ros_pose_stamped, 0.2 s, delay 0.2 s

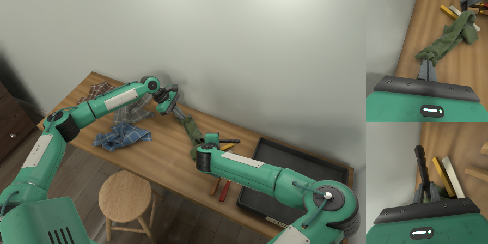R 677 -74 71, 77 7 -63, -57 -36 -74, 17. L 754 120 34, 8 -67 -74, -100 -3 -9, 2. Base. Camera 133 -191 927, 53 26 -80, 44 -90 0
right_pose: {position: {x: 0.6767, y: -0.0745, z: 0.0714}, orientation: {x: -0.753, y: 0.499, z: -0.334, w: 0.269}}
right_gripper: {position: 0.0173}
left_pose: {position: {x: 0.7537, y: 0.1200, z: 0.0338}, orientation: {x: 0.656, y: -0.661, z: 0.287, w: 0.223}}
left_gripper: {position: 0.0020}
base: {forward: 0.0000, left: 0.0000, turn_left: 0.000}

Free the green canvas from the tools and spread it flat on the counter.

right_pose: {position: {x: 0.6769, y: -0.0744, z: 0.0714}, orientation: {x: -0.753, y: 0.499, z: -0.334, w: 0.269}}
right_gripper: {position: 0.0000}
left_pose: {position: {x: 0.7540, y: 0.1201, z: 0.0335}, orientation: {x: 0.656, y: -0.661, z: 0.287, w: 0.223}}
left_gripper: {position: 0.0359}
